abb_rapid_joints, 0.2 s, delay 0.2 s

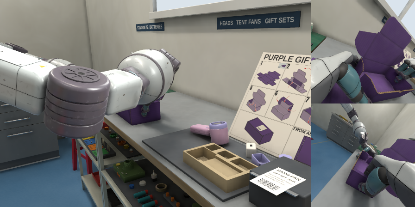R joints 92 47 -67 93 109 -60 -55, 732 -107 51, 1 21 -98, 5 98 21, 0, tips 23 46 152, 26 69 154, 8 56 79. L joints 93 57 -89 102 140 -4 -1, 749 102 27, -2 -88 -47, -100 5 -5, 119, tips 21 18 149, 29 -137 149, 6 -130 154. Torso joints 393. Base. Camera 283 -1086 368, 44 86 -26, 88 -47 -6
T_ROB_R: MoveAbsJ [91.7,46.7,-66.8,93.0,109.2,-59.9,-55.1], vmax, fine, tool0;
T_ROB_R: g_MoveTo 0.0;
T_ROB_R: Set_thumb [23.4,45.5,151.9];
T_ROB_R: Set_index [25.8,69.0,154.1];
T_ROB_R: Set_middle [8.5,56.3,78.6];
T_ROB_L: MoveAbsJ [92.6,57.4,-89.2,101.6,139.9,-4.2,-1.5], vmax, fine, tool0;
T_ROB_L: g_MoveTo 119.0;
T_ROB_L: Set_thumb [20.8,18.4,149.3];
T_ROB_L: Set_index [28.7,-137.3,148.7];
T_ROB_L: Set_middle [5.8,-129.9,154.4];
Set_torso [393.2];
Set_base [0.0,0.0,0.0];

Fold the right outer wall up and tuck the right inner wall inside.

T_ROB_R: MoveAbsJ [91.5,46.2,-68.6,92.1,108.7,-58.5,-56.1], vmax, fine, tool0;
T_ROB_R: g_MoveTo 0.4;
T_ROB_R: Set_thumb [23.4,58.4,147.9];
T_ROB_R: Set_index [26.4,56.0,149.1];
T_ROB_R: Set_middle [8.4,56.3,78.5];
T_ROB_L: MoveAbsJ [92.9,57.1,-89.4,101.4,139.9,-4.0,-1.4], vmax, fine, tool0;
T_ROB_L: Set_thumb [21.0,18.3,148.4];
T_ROB_L: Set_index [29.7,-136.3,149.7];
T_ROB_L: Set_middle [6.8,-128.9,154.4];
Set_base [-0.1,0.0,0.0];
